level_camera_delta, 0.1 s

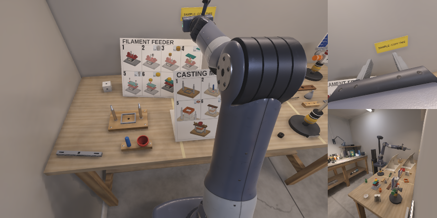R 128 238 758, -1 13 99, 100 -9 2, 60. Base. Head -5 47. Camera 1510, 0 73 68, 100 0 0

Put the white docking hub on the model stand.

R445525497494498504502 B500500500 E500500
